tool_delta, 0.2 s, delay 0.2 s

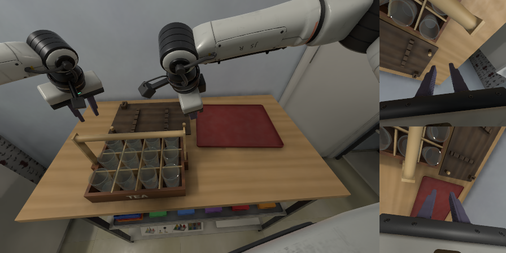R 6 318 386, 10 88 46, -26 -43 87, 36. L -353 344 393, -32 90 30, -72 -2 -69, 36. Base. Head -17 46. Camera 521, 0 72 70, 100 0 0

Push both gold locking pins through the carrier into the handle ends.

R515523551512500468500 L496452578498490489500 B500500500 E501500
